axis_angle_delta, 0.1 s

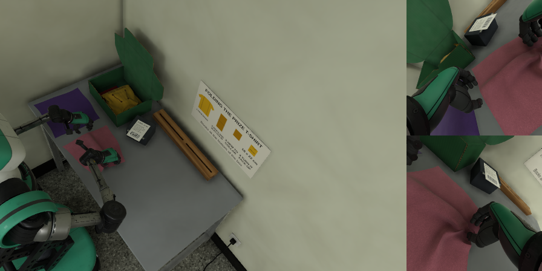R 454 22 17, 2 0 -100, 100 8 2, 23, tips 15 27 124, 21 64 125, 4 65 125, -13 65 121, -28 67 109. L 441 230 52, 1 1 -100, -99 11 -1, 35, tips 15 -22 124, 21 -72 125, 4 -72 125, -12 -72 122, -27 -74 109. Base. Camera 78 -694 1534, 48 30 -82, 74 -64 19

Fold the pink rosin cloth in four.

right position: -0.1 0.0 0.0; rotation: -0.92 -0.39 -0.10 0.1; gripper: 3.9; thumb: 0.0 -1.2 0.0; index: 0.0 0.5 0.0; middle: 0.0 0.5 0.0; ring: 0.0 0.6 0.0; little: 0.0 0.5 0.0
left position: -0.1 -0.2 -0.1; rotation: -0.05 -1.00 0.04 0.1; gripper: 3.9; thumb: 0.0 0.2 0.0; index: 0.0 -0.2 0.0; middle: 0.0 -0.3 0.0; ring: 0.0 -0.2 0.0; little: 0.0 -0.2 0.0
base: 0.0 0.0 0.0
